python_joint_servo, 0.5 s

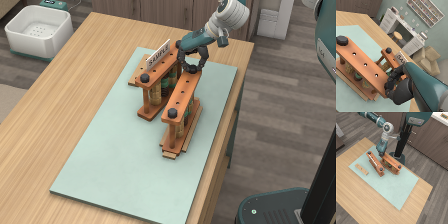R joints 87 75 -105 143 38 -82 95, 397 -228 191, -1 0 -100, 94 -34 -1, 19, tips 15 27 124, 23 60 125, 6 60 125, -10 43 56, -22 42 51. Torso joints 759. Base. Camera 671 771 1064, -13 -68 -72, -98 20 0
arm.servo_j([1.525, 1.318, -1.839, 2.502, 0.659, -1.425, 1.660])
arm.gripper.move(0.019)
arm.move_thumb(0.015, 0.027, 0.124)
arm.move_index(0.023, 0.060, 0.125)
arm.move_middle(0.006, 0.060, 0.125)
arm.move_ring(-0.010, 0.043, 0.056)
arm.move_little(-0.022, 0.042, 0.051)
torso.move(0.759)
base.move(0.000, 0.000, 0.000)

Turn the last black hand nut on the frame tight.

arm.servo_j([1.542, 1.323, -1.823, 2.506, 0.690, -1.433, 1.645])
arm.gripper.move(0.025)
arm.move_thumb(0.014, 0.023, 0.124)
arm.move_index(0.023, 0.063, 0.125)
arm.move_middle(0.006, 0.063, 0.125)
arm.move_ring(-0.011, 0.043, 0.056)
arm.move_little(-0.021, 0.041, 0.051)
